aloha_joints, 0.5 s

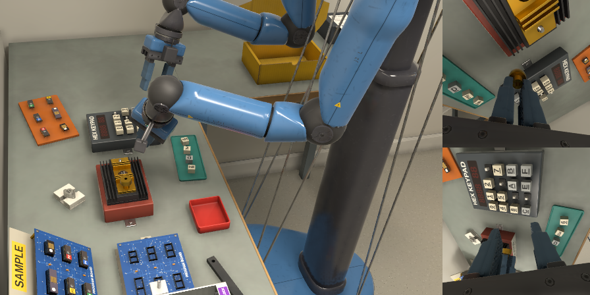R joints 10 -15 125 17 -93 -106, 399 -203 153, 32 24 -92, -93 -12 -35, 42. L joints -26 4 94 24 -80 -108, 448 -59 103, 11 -49 -86, 71 -57 41, 13. Torso joints 761. Base. Camera 633 949 895, -28 -73 -62, -95 29 8
[-0.447, 0.071, 1.647, 0.416, -1.392, -1.881, 0.13, 0.169, -0.265, 2.181, 0.298, -1.627, -1.848, 0.45, 0.761, 0.000, 0.000, 0.000]

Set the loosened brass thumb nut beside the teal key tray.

[0.059, -0.147, 1.616, 1.369, -1.430, -2.680, 0.00, 0.200, -0.183, 2.084, 0.543, -1.750, -1.015, 0.45, 0.761, 0.000, 0.000, 0.000]
